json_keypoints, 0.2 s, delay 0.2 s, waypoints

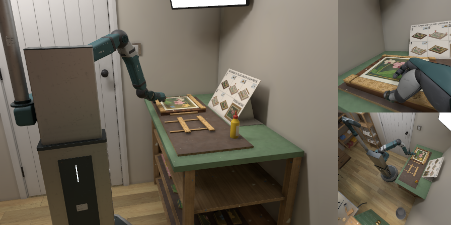R 488 -528 59, 72 -15 -67, -9 -99 13, 27, tips 15 18 124, 15 76 126, 6 43 73. Base. Camera -1179 -111 562, 91 -27 -32, -29 -96 -1
{"arm": {"points": [401.9, -509.1, 140.2, 490.6, -504.2, 56.2, 486.3, -550.9, 62.2], "thumb": [15.2, 17.6, 124.5], "index": [15.0, 76.5, 125.5], "middle": [6.0, 43.4, 73.0]}, "base": [0.0, 0.0, 0.000]}

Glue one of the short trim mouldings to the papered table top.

{"arm": {"points": [330.2, -533.4, 179.3, 391.3, -538.4, 73.5, 390.9, -583.4, 85.7], "thumb": [15.4, 17.5, 124.4], "index": [15.0, 75.0, 125.5], "middle": [5.7, 43.8, 74.3]}, "base": [0.2, 0.0, 0.000]}
